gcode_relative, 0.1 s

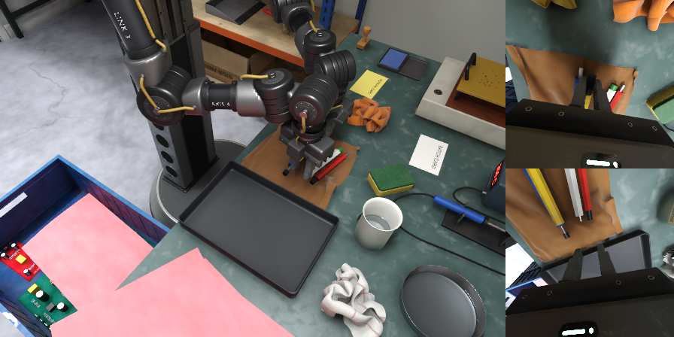R 448 -158 94, 0 0 -100, 98 -18 0, 28. L 420 28 47, 1 10 -99, 100 -8 1, 14. Base. Camera 637 -634 741, -35 51 -79, 83 56 0

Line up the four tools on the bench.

T2 G91 G1 X-6.9 Y-2.0 Z0.5 A0.0 B0.0 C0.4 S8.6
